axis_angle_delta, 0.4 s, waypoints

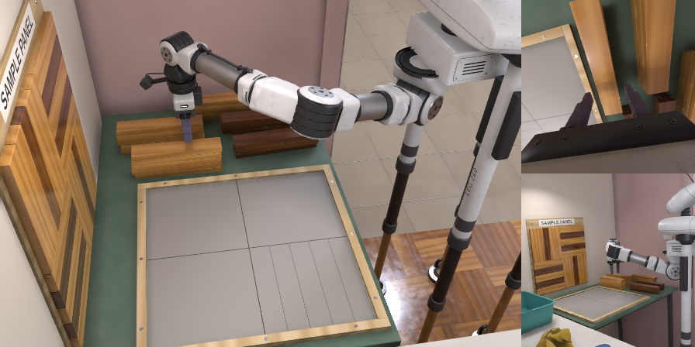R 781 -144 129, 0 1 -100, -11 -99 -1, 57. Base. Camera 904 984 977, -20 -72 -67, -96 27 0

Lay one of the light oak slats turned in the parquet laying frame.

position: 0.4 0.5 -4.2; rotation: -0.89 0.46 0.01 0.6
